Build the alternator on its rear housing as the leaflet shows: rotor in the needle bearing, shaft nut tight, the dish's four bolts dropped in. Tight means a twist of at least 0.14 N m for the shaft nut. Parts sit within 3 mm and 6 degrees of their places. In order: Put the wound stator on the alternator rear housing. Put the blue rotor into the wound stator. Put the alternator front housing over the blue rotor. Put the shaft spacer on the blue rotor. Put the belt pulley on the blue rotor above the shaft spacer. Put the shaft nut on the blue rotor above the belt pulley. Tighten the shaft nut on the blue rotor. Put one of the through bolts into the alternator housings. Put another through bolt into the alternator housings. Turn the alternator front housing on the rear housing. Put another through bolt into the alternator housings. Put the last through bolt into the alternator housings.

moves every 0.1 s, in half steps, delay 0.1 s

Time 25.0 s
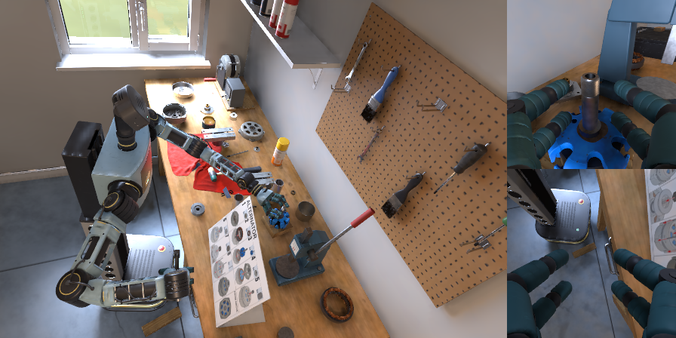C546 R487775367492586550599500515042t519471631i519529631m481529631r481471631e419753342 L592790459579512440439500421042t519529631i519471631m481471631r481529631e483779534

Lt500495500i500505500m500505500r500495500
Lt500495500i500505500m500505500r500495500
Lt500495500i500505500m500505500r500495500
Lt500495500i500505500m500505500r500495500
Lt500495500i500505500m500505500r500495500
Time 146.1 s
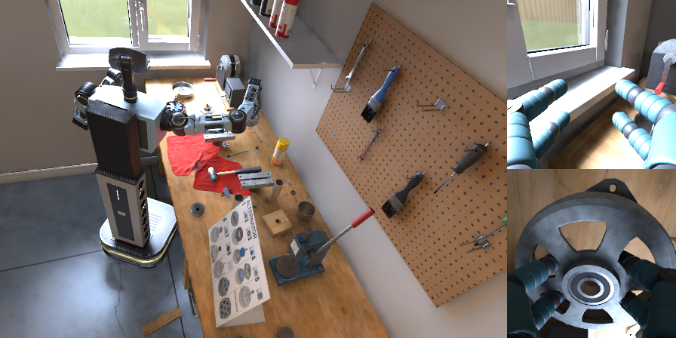C546 R548790627501600501416501445038t519471630i519525630m481527630r481470630e529746553 L384772695552500585585500448045t519530631i519469631m481469631r481531631e324817595

R371424516499466502500e491468521
R367428511499470502500t499504499i501494498m501492498r501512497 Le513506500
R365430507499472502500i501494499m501492499r501512497
R362432505499474502500t499503499i501495499m501493499r501511497
R360436501499474502500
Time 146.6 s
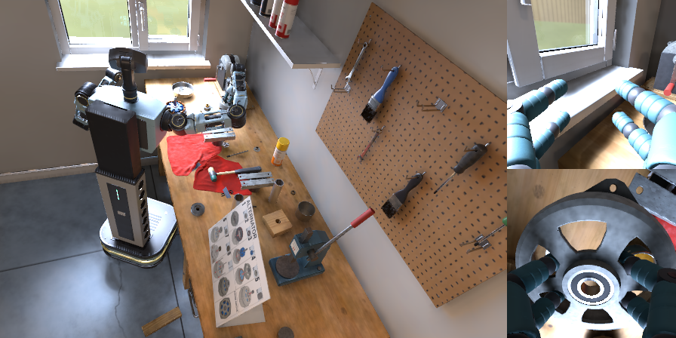C546 R522775631501600501430501428038t519471630i519526630m481527630r481470631e528741556 L382772697550500587587500450045t519530631i519469631m481469631r481531631e324817595

R359440499499474502500
R358444497499474502500i501494498m501491498r501512497e477458540
R357450495499474502500t499504500i501493498m501490498r501513497e472456546
R356454497499474502500i501492498m501489498r501513497e466454550
R353464500499472502500e462456556
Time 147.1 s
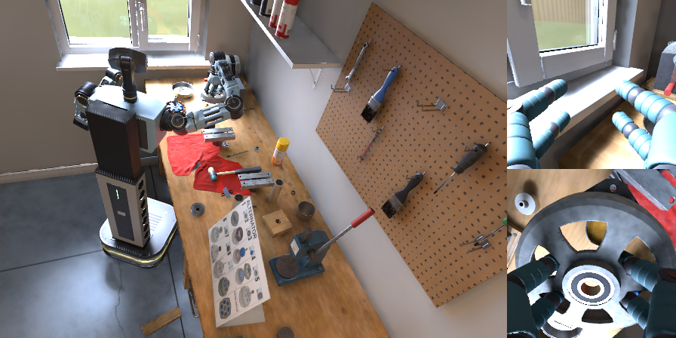C546 R494764631501600500444501417038t519471630i519526630m481528630r481470630e524733563 L382772697550500587587500450045t519530631i519469631m481469631r481531631e325817595

R352472502499472502500i501493499m501490498r501513497e454458563
R350484505500472503500i501494499m501491498r501512497e449462566
R350496508500474503500t500503499i501495499m501492498r501511497e441466570
R350508511500474503500i501495499m501492499r501511498e435472574
R353522510499476502500i501495499m501492499r501511498e430478575
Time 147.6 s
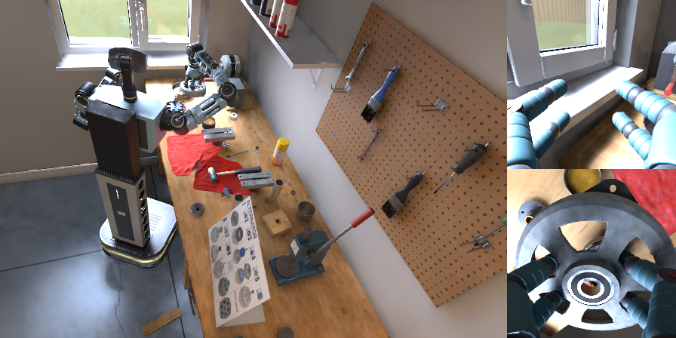C546 R464760632501600500461501408038t519471630i519526630m481527630r481470630e515725576 L382772697550500587587500450045t519530631i519469631m481469631r481531631e325817594

R359538509499478502500i501495499m501492499r501511498e429486572
R364552506500480503500i501494499m501491498r501511498e429496569
R389552503500484503500i501494499m501491498r501512498e442502556
R430534499i501494499m501491498r501512497
Ri501494499m501491498r501512497
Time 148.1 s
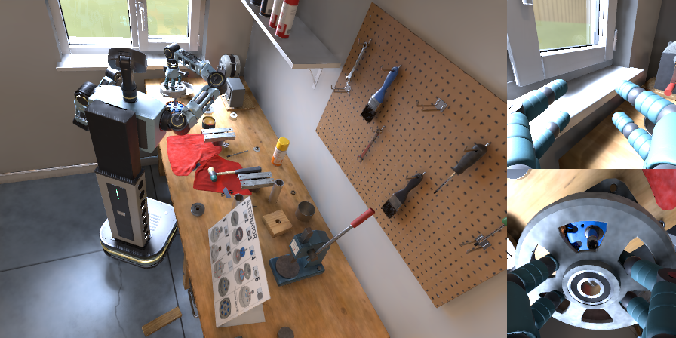C546 R438769634502600500474500403038t519471630i519526630m481528630r481470631e500722590 L382772697550500587587500450045t519530631i519469631m481469631r481531631e325817595

R491504495i501494499m501492498r501511497
Ri501494499m501492498r501511497
Ri501494499m501492499r501511498
Ri501494499m501491499r501511498
Ri501494498m501491498r501512497
Ri502494499m502491498r501512498 L501498498
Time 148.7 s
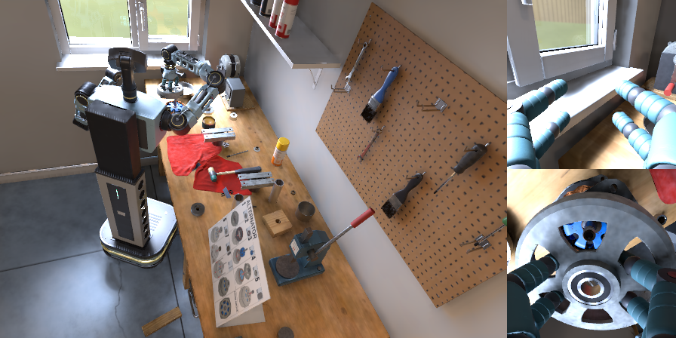C546 R435770634501600500475500403038t519471630i519526630m481528630r481470630e498722592 L382772697550500587587500450045t519530631i519469631m481469631r481531631e325817594

R502498497i502494499m502491498r502512498 L504500501
Rt499503500i502495499m502492498r502512497 L506500502
Ri502495499m502492498r502512497
Ri502495499m502492498r502512497
Ri502495499m502492499r502511498
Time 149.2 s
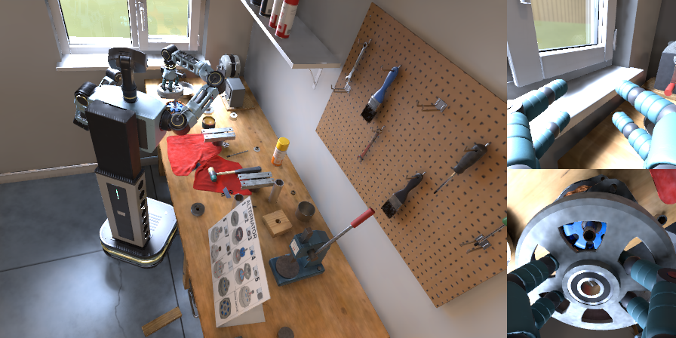C546 R435771634501600500475500403038t519471630i519526630m481527630r481470631e499722592 L382772697550500587587500450045t519530631i519469631m481469631r481531631e325817595

Rt499502500i502495499m502492499r502511498
Ri502496499m502493499r502510498
R505500496504502501500i502496499m502493498r502510497
R523506493513508503500i502496499m502493498r502510497
R537514491519514502500i502496499m502493498r502510497
R540524488516516495500i502495499m502492499r502511498
R530534490509514485500t500503500i502494499m502492499r502511498
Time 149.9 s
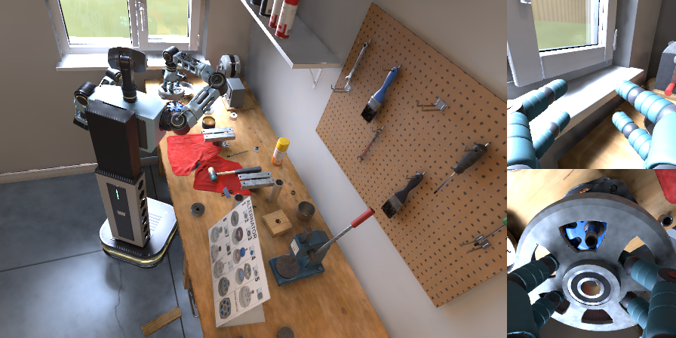C546 R438772634500600505472505404039t518471631i519526630m481528630r481470630e502723589 L382772697550500587587500450045t519530631i519469631m481469631r481531631e325817595

R515542494501508473500t500503499i502494498m502491498r502512497
R503544500493504469500i502494498m502491498r502511497e457490530
R498536499493502477500i502494498m502492498r502511497
R497524498i502495499m502492499r502511498
R501514496i502494499m502491498r502512497
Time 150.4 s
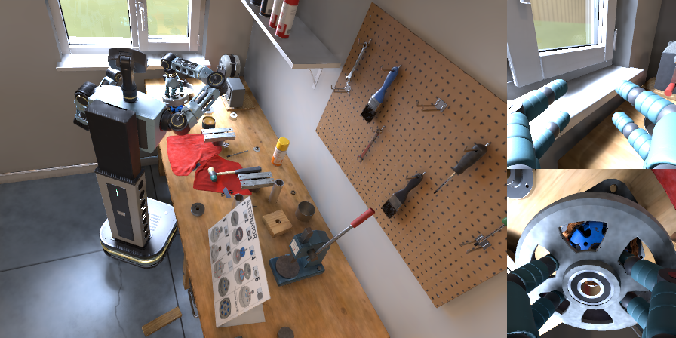C546 R442780634515599506467511406038t519471630i519526630m481527630r481470630e500722591 L382772697550500587587500450045t519530631i519469631m481469631r481531631e325817595

R502508494t499504499i502494499m502491498r502513497
R504504495i502493499m502490498r502513497
R505500496i502493499m502490498r502512497
R505498496t499503500i502493499m502491498r502512497
R505496496502500501500i502494499m502491499r502512498
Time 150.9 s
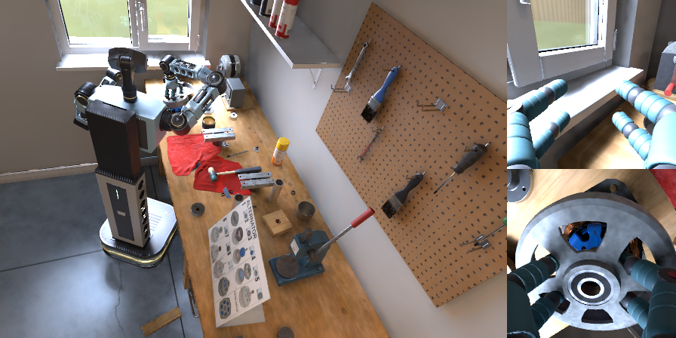C546 R442783633517598506467511406038t519471630i519526630m481528630r481470630e499723592 L382772697550500587587500450045t519530631i519469631m481469631r481531631e325817595

R504498495504500508500i502494498m502491498r502512497
R504498495508500516500i502494498m502491498r502512497
R504500495508500522500i502494498m502491498r502512497
R504500495509500525500i502495499m502492498r502511497
R502500497507500523500i502495499m502492498r502511497
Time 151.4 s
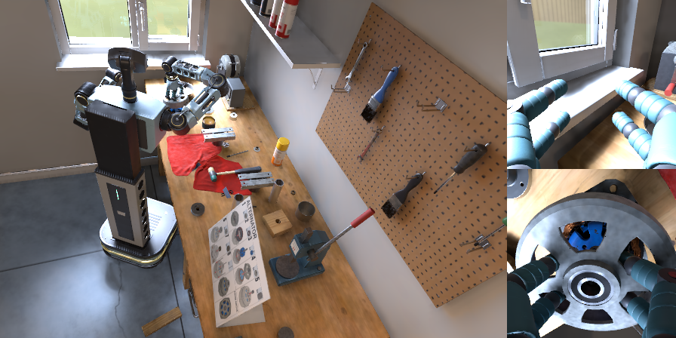C546 R443783633510599509467512406038t518471630i519526630m481528630r481470630e503724589 L382772697550500587587500450045t519530631i519469631m481469631r481531631e325817595

R500500497507500521500i502495499m502492498r502511497
R498500499i502494499m502491498r502512497
R498502499i502494499m502491498r502512497
Ri502494499m502491499r502512498
Ri502494499m502491499r502512498
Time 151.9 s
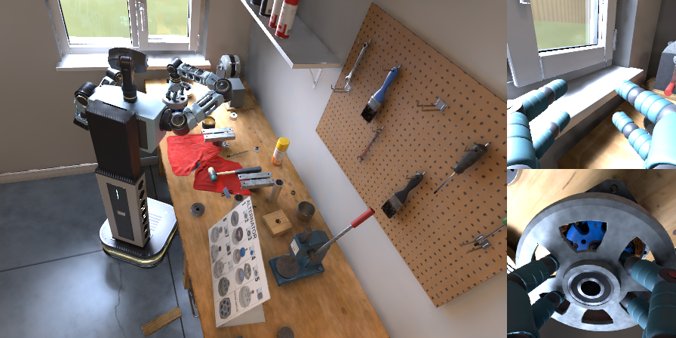C546 R443784633498599513465512407038t518471630i519526630m481528630r481470630e509728586 L382772697550500587587500450045t519530631i519469631m481469631r481531631e325817595

Ri502494499m502491499r502512498
Ri502494499m502491498r502512497
Ri502494499m502491498r502511497
Rt500502499i502495499m502492498r502511497
R500510497i502495499m502492499r502511498
R500528497i502495499m502492499r502511498e503506502
R501542496t499503500i502493499m502491498r502512497e504512505
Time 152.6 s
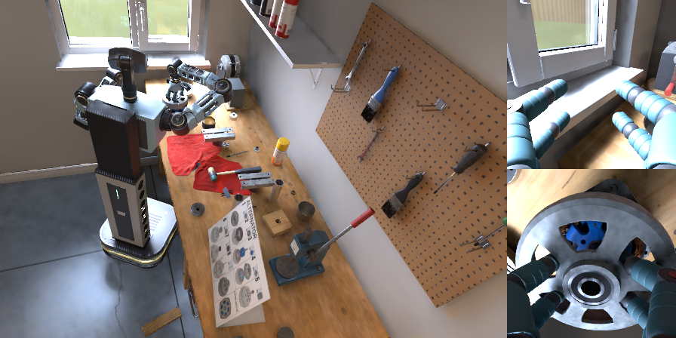C546 R442785633498599513465511407039t519471630i519526630m481528630r481470630e509728586 L382772697550500587587500450045t519530631i519469631m481469631r481531631e325817595

R500548497t499504500i502492499m502489498r502513497e502514507
R501544496i502492498m502489497r502513496e502516507
R500534497i502493498m502490498r502513497e504514505
R500520497t500503499i502494498m502492498r502512497e502508504
Ri502495499m502493499r502511498
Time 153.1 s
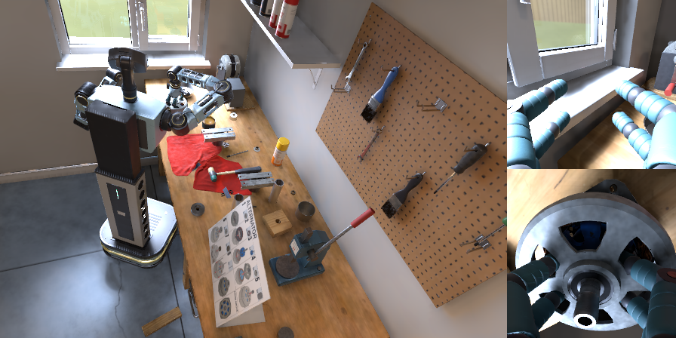C546 R443794633498599513465511407038t518471630i519526630m481527630r481470630e509731588 L382772697550500587587500450045t519530631i519469631m481469631r481531631e325817595

Ri502496500m502493499r502511498
Ri502496500m502492499r502511498
Ri502495500m502491498r502512497
R501502498i502495499m502490498r502512497
R501504498t499502500i501496500m501494499r501508499
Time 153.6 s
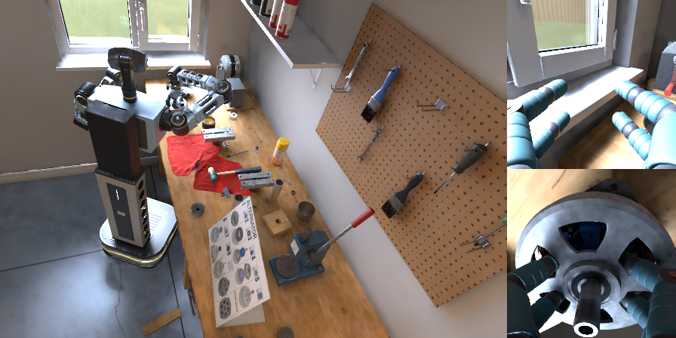C546 R442795633498599512465511407038t519471630i519526630m481528630r481470630e509731588 L382772697550500587587500450045t519530631i519469631m481469631r481531631e325817595

Rt500501500i500499500m500499500r500502500
Rt500498500i500502500m500502500r500498500
Rt500496500i500504500m500504500r500497500
Rt500493500i500510501m500507500r500493500
Rt500491500i500514502m500509500r500492500
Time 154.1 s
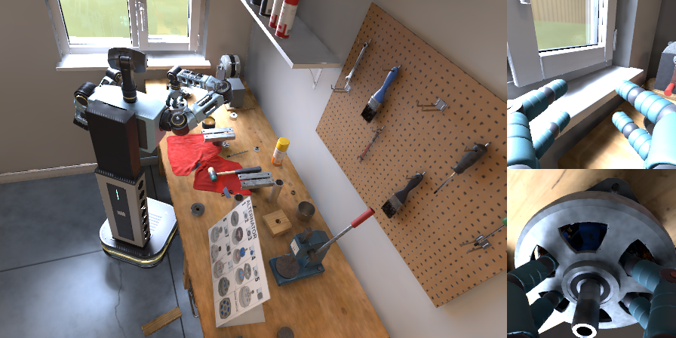C546 R442795633498599512465511407041t519468630i519526628m481531630r481468631e509731588 L382772697550500587587500450045t519530631i519469631m481469631r481531631e325817595

Rt500492501i500516503m500509500r500491500
R500502497502500501500t500497501i500516503m500505501r500493500
Ri500516502m500502500r500494500
Rt499501500i500515501m500499500
Ri500514501
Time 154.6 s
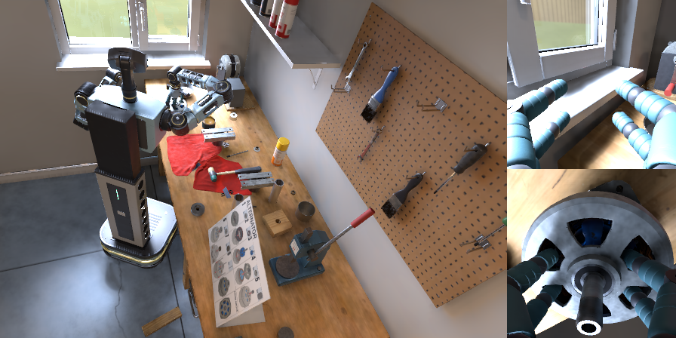C546 R442795633498599512465511407060t519461631i519538631m481539631r481459631e509731588 L382772697550500587587500450045t519530631i519469631m481469631r481531631e325817595

Rt500501500r500499500
R500502497500498500500r500500501
R501502496496494499500i500506500r500501500 L500498497
R501500496491490498500i500505500m500497500
R501500496488488499500i500504500m500497501r500501500
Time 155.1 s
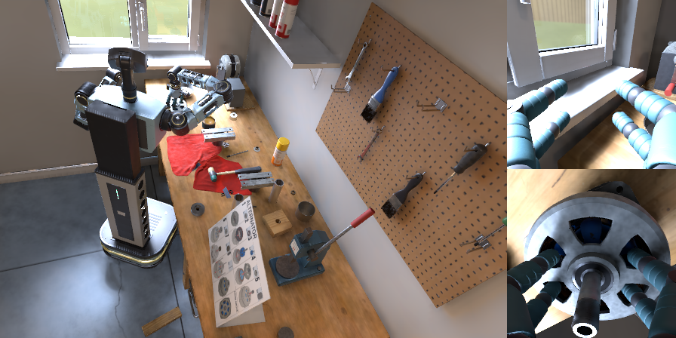C546 R442795633498599511467510406064t519462631i519542632m481539631r481459631e509731588 L382772697550500587587500450045t519530631i519469631m481469631r481531631e325817595

R501498496487488497500i500503500r500502500
R502498494485486496500i500501500m500499500r500502500
R499494494488488496500
R501486496491492498500i500499500
R500474497496496499500m500501500r500501500
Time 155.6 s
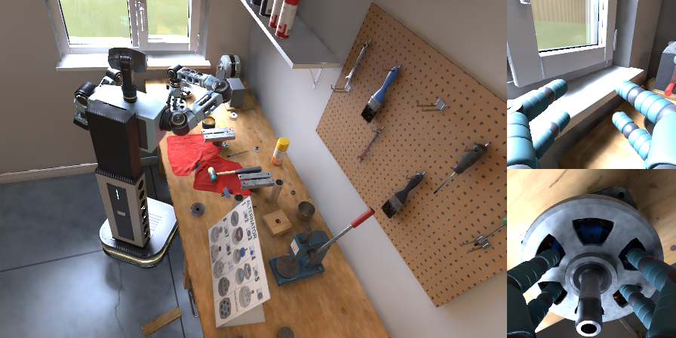C546 R442795633499600501476501403064t519462631i519542632m481537631r481461631e507732591 L382772697550500587587500450045t519530631i519469631m481469631r481531631e325817595

R502454497i500498499
R500446497i500496499m500502500e493476492
R500456497m500501500
hold
Ri500499500
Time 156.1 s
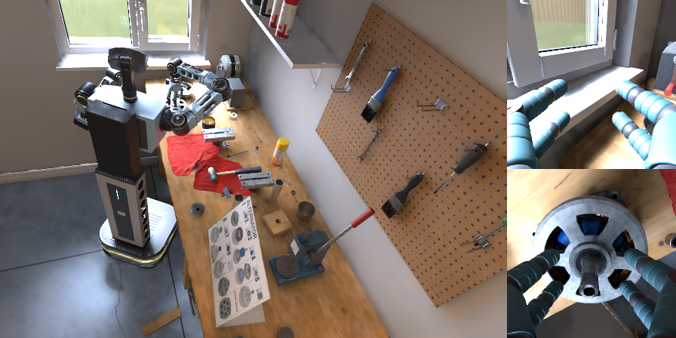C546 R442787633500600500477500403061t519462631i519539631m481538631r481462631e506729590 L382772697550500587587500450045t519530631i519469631m481469631r481531631e325817595

hold
hold
R502516497500506500500t500498500i500501500m500502500r500499500
R502530497501512498500
R502538497501514498500
R501534498
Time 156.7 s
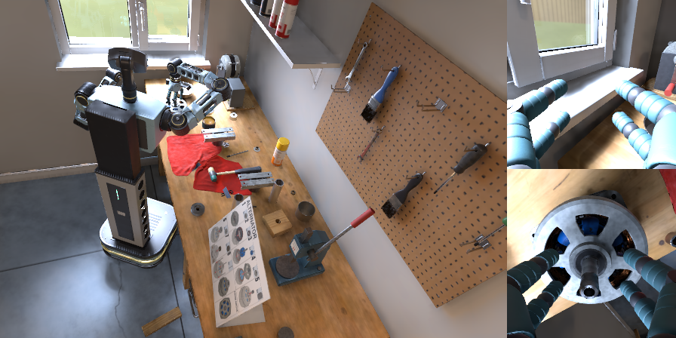C546 R442788632500600500474500403062t519461631i519539631m481539631r481461631e506729590 L382772697550500587587500450045t519530631i519469631m481469631r481531631e325817595

R500528497500504500500
R500524497
R500516497
hold
hold
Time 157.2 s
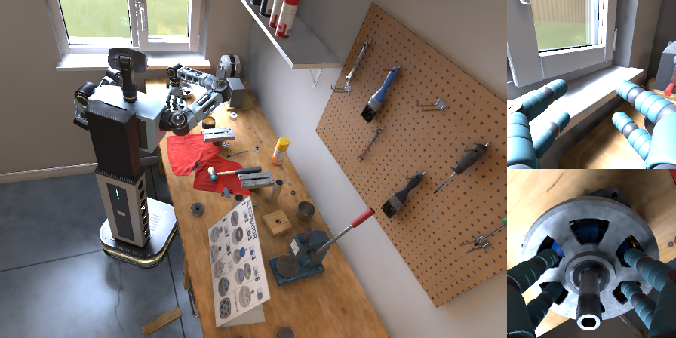C546 R443794633500600500470500405062t519460631i519539631m481540631r481461631e506731591 L382772697550500587587500450045t519530631i519469631m481469631r481531631e325817595

hold
Rt500505500i500495500m500495500r500505500
hold
Rt500505500i500495500m500495500r500505500
R500500497t500504500i500493500m500494500r500507500
Rt500513498i500480496m500479496r500522496
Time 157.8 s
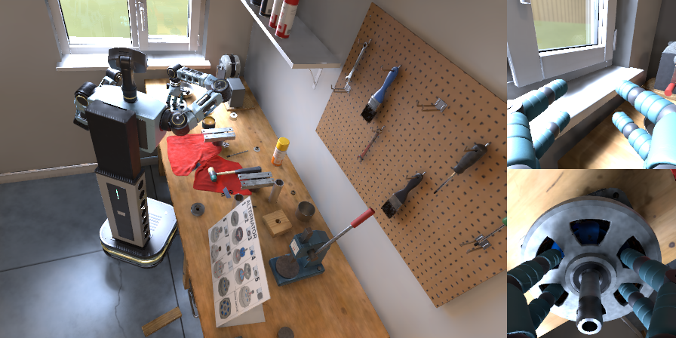C546 R443795633500600500470500405055t519464631i519535631m481536631r481463631e506732591 L382772697550500587587500450045t519530631i519469631m481469631r481531631e325817595

Rt500521495i500468491m500467491r500534490
Rt500518496i500473493m500471492r500531492
Rt499509498i500484496m500480495r500523495
Rt499504499i500492498m500486497r500516497
Rt499501500i500496499m500491498r500512498
Rt499499500i500499500m500494499r500508499
Rt499498501i500501501m500496500r500506500
Rm500498500r500504500
R498500499500498500500t500498500i500503500m500499500r500503500
R500500497500494500500t500499500i500501500
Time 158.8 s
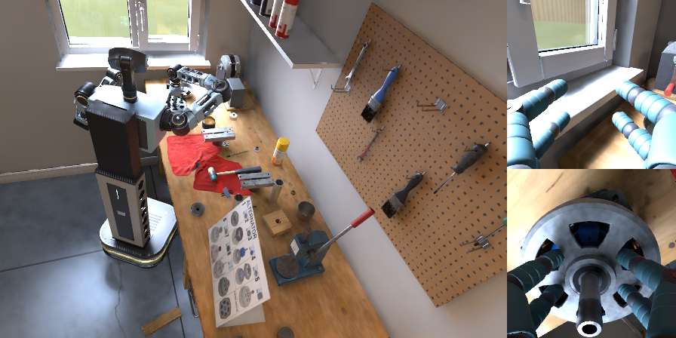C546 R443795633500600500470500405049t519466631i519532631m481535631r481463631e506732591 L382772697550500587587500450045t519530631i519469631m481469631r481531631e325817595

R500500497500492500500t500501500i500499500m500497500r500506500
R500500497500490500500t500505500i500493499m500492499r500510499
R500500497500490500500t500508499i500487498m500487498r500515498
Rt500508499m500487498r500516498
Rt500506499i500491498m500489498r500513498
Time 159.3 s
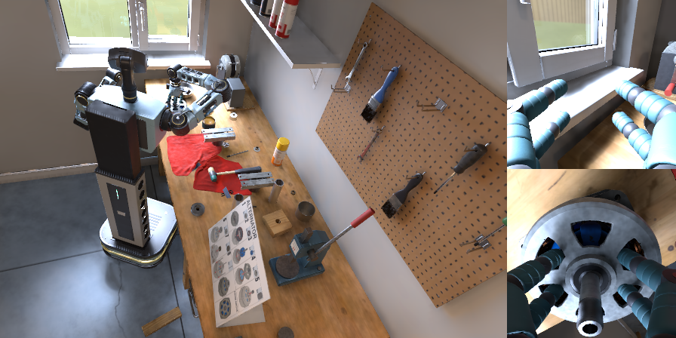C546 R443795633500600500475500403049t519466631i519532631m481534631r481464631e506732591 L382772697550500587587500450045t519530631i519469631m481469631r481531631e325817595

Rt499502500i500495499m500493499r500510499
Rt499500500i500498500m500495500r500507499
Rt499499500i500501500m500497500r500505499
Rt500499500m500498500r500504500
Rt500499500i500502500m500499500r500503500
Rt500497500i500504500m500502500r500499500
Rt500496500i500506500m500504500r500498500
Rm500504500
Rm500504500
